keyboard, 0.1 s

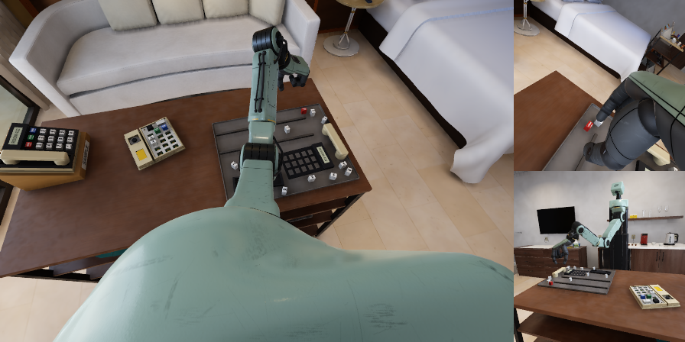R 126 583 720, -4 99 15, 92 -2 38, 24, tips 19 26 148, 20 86 150, 8 52 89, -13 49 80. Base. Head -20 60. Camera 1567, 0 87 49, 100 0 0

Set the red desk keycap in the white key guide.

> d20 f1 w4 i1 e3 x1
